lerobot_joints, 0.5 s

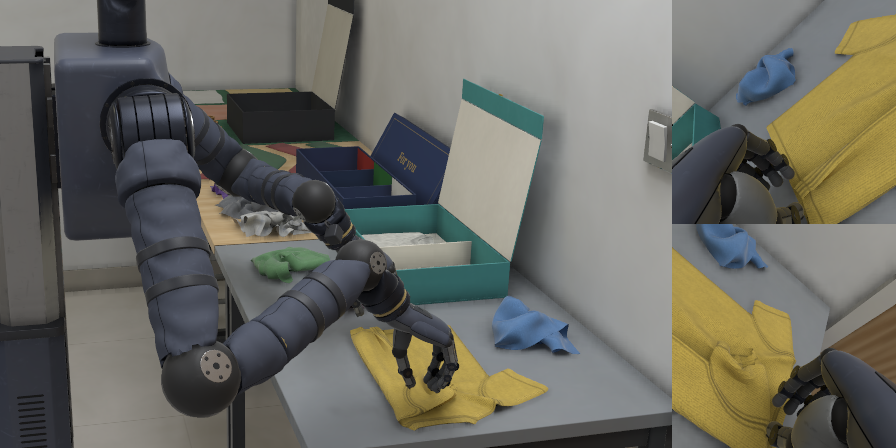R joints 3 42 -21 124 20 -74 37, 454 -248 861, 0 0 -100, 100 2 0, 14, tips 15 32 124, 21 62 125, 4 62 126, -13 62 122, -28 64 109. L joints 43 28 -75 114 14 -85 71, 463 42 855, -1 0 -100, -100 9 1, 24, tips 15 -28 124, 21 -66 125, 4 -66 125, -13 -67 121, -28 -69 110. Torso joints 741. Base. Camera -38 -1567 1556, 25 92 -31, 97 -25 2
{"right_j1.pos": 3.0, "right_j2.pos": 42.3, "right_j3.pos": -21.1, "right_j4.pos": 123.6, "right_j5.pos": 20.0, "right_j6.pos": -74.2, "right_j7.pos": 36.8, "right_grip.pos": 15, "right_thumb_x.pos": 15.0, "right_thumb_y.pos": 32.4, "right_thumb_z.pos": 123.9, "right_index_x.pos": 20.9, "right_index_y.pos": 61.7, "right_index_z.pos": 125.4, "right_middle_x.pos": 4.0, "right_middle_y.pos": 61.8, "right_middle_z.pos": 125.8, "right_ring_x.pos": -12.8, "right_ring_y.pos": 62.1, "right_ring_z.pos": 122.0, "right_little_x.pos": -27.7, "right_little_y.pos": 63.7, "right_little_z.pos": 109.2, "left_j1.pos": 43.1, "left_j2.pos": 28.3, "left_j3.pos": -74.6, "left_j4.pos": 113.9, "left_j5.pos": 14.4, "left_j6.pos": -85.2, "left_j7.pos": 71.3, "left_grip.pos": 25, "left_thumb_x.pos": 14.7, "left_thumb_y.pos": -27.5, "left_thumb_z.pos": 124.5, "left_index_x.pos": 21.1, "left_index_y.pos": -66.1, "left_index_z.pos": 125.4, "left_middle_x.pos": 4.0, "left_middle_y.pos": -66.4, "left_middle_z.pos": 125.2, "left_ring_x.pos": -12.7, "left_ring_y.pos": -66.9, "left_ring_z.pos": 121.4, "left_little_x.pos": -27.9, "left_little_y.pos": -68.7, "left_little_z.pos": 109.5, "t1.pos": 741.1, "forward.pos": 0.0, "left.pos": 0.0, "turn_left.pos": 0.0}

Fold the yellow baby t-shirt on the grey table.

{"right_j1.pos": 18.1, "right_j2.pos": 37.0, "right_j3.pos": -25.9, "right_j4.pos": 111.5, "right_j5.pos": 26.2, "right_j6.pos": -75.0, "right_j7.pos": 27.5, "right_grip.pos": 15, "right_thumb_x.pos": 14.7, "right_thumb_y.pos": 32.7, "right_thumb_z.pos": 124.2, "right_index_x.pos": 20.9, "right_index_y.pos": 61.5, "right_index_z.pos": 125.4, "right_middle_x.pos": 4.0, "right_middle_y.pos": 61.8, "right_middle_z.pos": 125.6, "right_ring_x.pos": -12.8, "right_ring_y.pos": 62.2, "right_ring_z.pos": 122.0, "right_little_x.pos": -27.6, "right_little_y.pos": 64.3, "right_little_z.pos": 109.2, "left_j1.pos": 47.4, "left_j2.pos": 26.5, "left_j3.pos": -72.8, "left_j4.pos": 105.9, "left_j5.pos": 19.3, "left_j6.pos": -80.7, "left_j7.pos": 66.9, "left_grip.pos": 25, "left_thumb_x.pos": 14.8, "left_thumb_y.pos": -27.3, "left_thumb_z.pos": 124.5, "left_index_x.pos": 21.1, "left_index_y.pos": -66.0, "left_index_z.pos": 125.1, "left_middle_x.pos": 4.0, "left_middle_y.pos": -66.6, "left_middle_z.pos": 125.6, "left_ring_x.pos": -12.7, "left_ring_y.pos": -67.0, "left_ring_z.pos": 121.4, "left_little_x.pos": -27.9, "left_little_y.pos": -68.9, "left_little_z.pos": 109.6, "t1.pos": 741.4, "forward.pos": 0.0, "left.pos": 0.0, "turn_left.pos": 0.0}
